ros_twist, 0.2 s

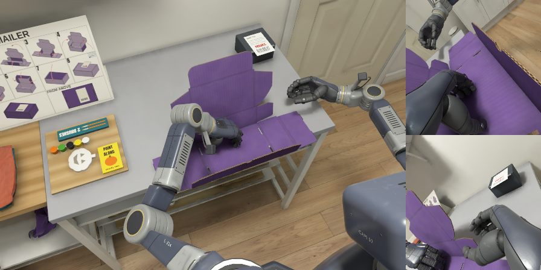R 596 -236 897, -2 98 -17, 100 2 1, 30, tips 15 24 125, 21 69 125, 4 69 126, -13 70 122, -28 72 109. L 538 32 817, 1 0 -100, -2 100 0, 58, tips 15 -10 124, 21 -82 125, 4 -83 125, -13 -84 122, -28 -86 109. Base. Camera 36 271 1715, 53 -17 -83, -34 -94 -2

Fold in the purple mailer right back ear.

right_twist: {linear: {x: 0.147, y: 0.063, z: -0.093}, angular: {x: 0.00, y: 0.00, z: 0.00}}
right_gripper: {position: 0.030}
right_thumb: {thumb_x: 0.000, thumb_y: 0.000, thumb_z: 0.000}
right_index: {index_x: 0.000, index_y: 0.000, index_z: 0.000}
right_middle: {middle_x: 0.000, middle_y: 0.000, middle_z: 0.000}
right_ring: {ring_x: 0.000, ring_y: 0.000, ring_z: 0.000}
right_little: {little_x: 0.000, little_y: 0.000, little_z: 0.000}
left_twist: {linear: {x: 0.002, y: 0.000, z: -0.001}, angular: {x: 0.00, y: 0.00, z: 0.00}}
left_gripper: {position: 0.058}
left_thumb: {thumb_x: 0.000, thumb_y: 0.000, thumb_z: 0.000}
left_index: {index_x: -0.005, index_y: -0.006, index_z: 0.004}
left_middle: {middle_x: 0.000, middle_y: 0.000, middle_z: 0.000}
left_ring: {ring_x: 0.000, ring_y: 0.000, ring_z: 0.000}
left_little: {little_x: 0.000, little_y: 0.000, little_z: 0.000}
cmd_vel: {linear: {x: 0.000, y: 0.000}, angular: {z: 0.00}}
